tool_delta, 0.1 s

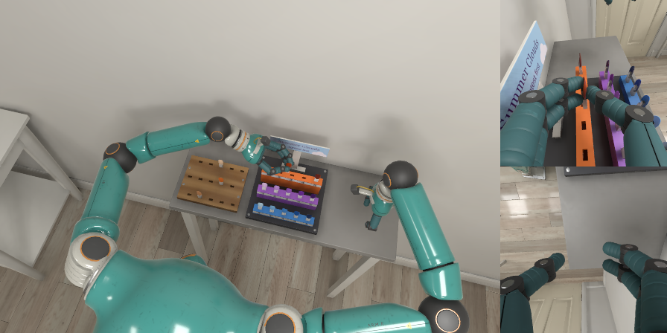R 351 1018 388, 0 100 0, 24 -1 97, 44, tips 0 -31 145, 12 30 146, -12 31 147. L 131 1045 550, 85 47 -22, -31 12 -94, 0, tips 0 10 145, 12 -7 147, -12 -8 146. Base. Camera 1198, 2 89 46, 100 -2 0

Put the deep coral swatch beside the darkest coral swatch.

R500500500500500500501t500500500i500500500m500500500 L508494538501500500499t500492496i500507497m500505498 B500500500
